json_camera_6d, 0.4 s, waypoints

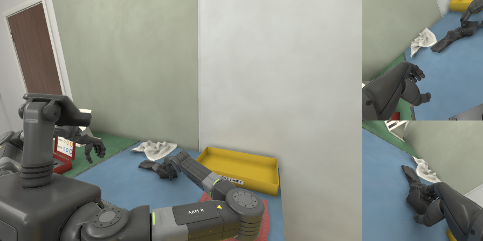R -64 276 866, -8 84 54, -34 -53 77, 48, tips 15 15 124, 21 78 125, 4 78 126, -13 79 121, -28 81 109. L -422 188 830, 3 96 27, -46 25 -85, 44, tips 15 -17 124, 21 -76 125, 4 -77 125, -13 -77 122, -27 -79 110. Base. Camera 523, -3 -96 -27
{"right": {"position": [-0.064, 0.276, 0.866], "rotation": [-0.936, 0.127, -0.328, -0.344, -0.533, 0.773], "gripper": 0.048, "thumb": [0.015, 0.015, 0.124], "index": [0.021, 0.078, 0.125], "middle": [0.004, 0.078, 0.126], "ring": [-0.013, 0.079, 0.121], "little": [-0.028, 0.081, 0.109]}, "left": {"position": [-0.422, 0.188, 0.830], "rotation": [0.888, 0.102, -0.449, -0.460, 0.253, -0.851], "gripper": 0.044, "thumb": [0.015, -0.017, 0.124], "index": [0.021, -0.076, 0.125], "middle": [0.004, -0.077, 0.125], "ring": [-0.013, -0.077, 0.122], "little": [-0.027, -0.079, 0.110]}, "base": [0.000, 0.000, 0.000]}

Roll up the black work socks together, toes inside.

{"right": {"position": [-0.064, 0.279, 0.866], "rotation": [-0.936, 0.127, -0.328, -0.344, -0.530, 0.775], "gripper": 0.043, "thumb": [0.015, 0.019, 0.124], "index": [0.021, 0.075, 0.125], "middle": [0.004, 0.075, 0.126], "ring": [-0.013, 0.076, 0.121], "little": [-0.028, 0.079, 0.109]}, "left": {"position": [-0.422, 0.188, 0.830], "rotation": [0.888, 0.102, -0.449, -0.460, 0.253, -0.851], "gripper": 0.044, "thumb": [0.015, -0.017, 0.124], "index": [0.021, -0.076, 0.125], "middle": [0.004, -0.076, 0.125], "ring": [-0.013, -0.077, 0.122], "little": [-0.027, -0.079, 0.110]}, "base": [0.000, 0.000, 0.000]}
